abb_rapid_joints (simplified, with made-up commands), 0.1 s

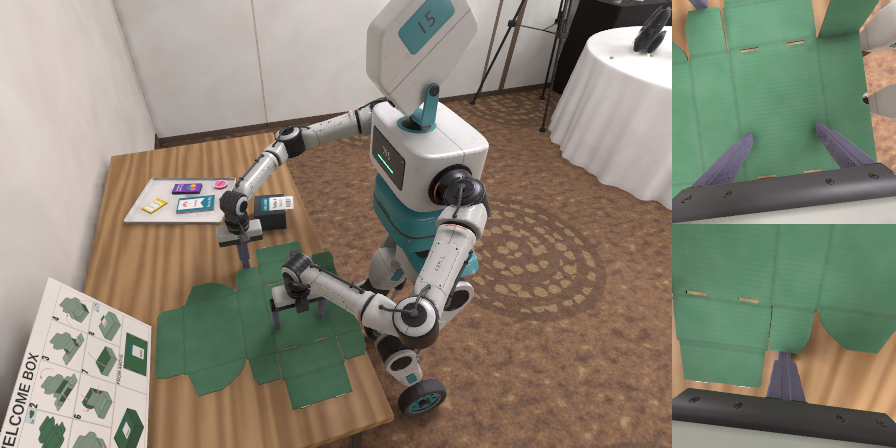R joints 77 13 -89 60 77 -84 -41, 561 -103 22, 0 -6 -100, 100 -2 1, 0. L joints 63 43 -78 101 76 -78 -35, 448 154 17, 0 -19 -98, -100 0 0, 115. Torso joints 353. Base. Camera 559 840 953, -23 -73 -65, -95 31 0
T_ROB_R: MoveAbsJ [76.5,13.2,-89.1,60.4,77.1,-84.2,-40.7], v10, fine, tool0;
T_ROB_R: g_MoveTo 0.0;
T_ROB_L: MoveAbsJ [63.3,43.4,-78.3,100.6,76.2,-77.7,-34.8], v10, fine, tool0;
T_ROB_L: g_MoveTo 114.8;
Set_torso [352.8];
Set_base [0.0,0.0,0.0];

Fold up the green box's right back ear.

T_ROB_R: MoveAbsJ [77.6,12.8,-87.8,60.9,78.6,-85.1,-40.8], v150, fine, tool0;
T_ROB_L: MoveAbsJ [61.7,43.3,-78.8,100.0,75.4,-75.3,-35.5], v100, fine, tool0;
T_ROB_L: g_MoveTo 115.0;
Set_torso [351.8];
